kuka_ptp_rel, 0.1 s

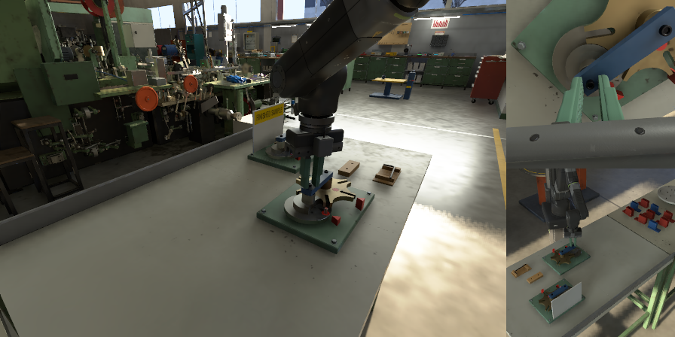R joints -4 39 84 0 57 -168, 568 -31 99, -1 0 -100, -15 -99 0, 17. Torso joints 476. Base. Camera 171 309 376, 81 -40 -43, -45 -89 -1

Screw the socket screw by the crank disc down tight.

GRIP(0.0)
